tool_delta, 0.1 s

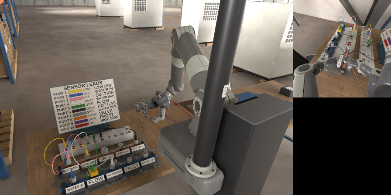R 30 678 1057, -62 57 -53, -67 -4 74, 26, tips 0 -26 157, 30 124 157, 0 23 160, -30 124 157. Base. Camera 898, 1 45 89, 100 -3 0

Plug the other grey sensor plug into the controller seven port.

R489526487513493489501t500500500i500499501m500500500r500500500
